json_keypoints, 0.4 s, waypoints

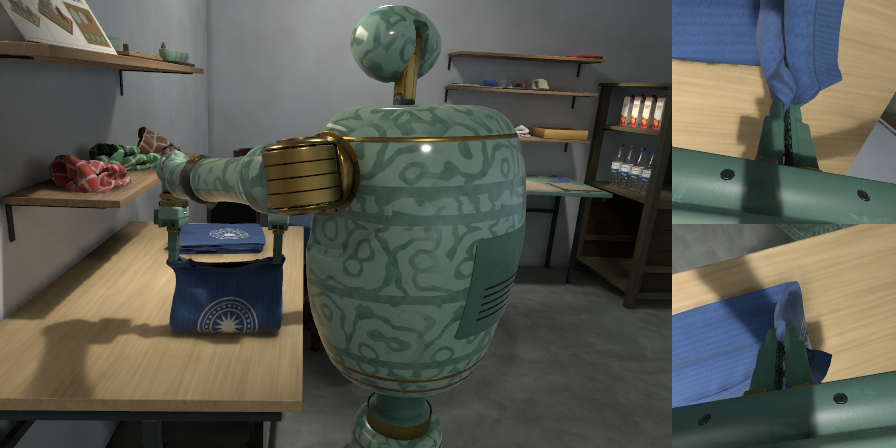R 423 -57 980, -14 16 -98, -69 69 21, 5. L 594 124 981, -14 14 -98, -70 69 20, 4. Base. Camera -464 755 1397, 63 -73 -26, -75 -66 5
{"right": {"points": [439.6, -76.4, 1097.7, 431.5, -66.0, 977.8, 414.4, -49.0, 982.9]}, "left": {"points": [611.0, 107.1, 1098.7, 585.8, 132.3, 983.5, 602.4, 115.9, 978.7]}, "base": [0.0, 0.0, 0.000]}

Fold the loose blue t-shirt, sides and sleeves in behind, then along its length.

{"right": {"points": [440.6, -76.6, 1097.2, 430.6, -64.5, 977.8, 416.8, -50.7, 982.0]}, "left": {"points": [612.0, 107.1, 1098.0, 585.8, 133.3, 983.1, 604.3, 115.1, 977.8]}, "base": [42.1, -40.7, 0.000]}
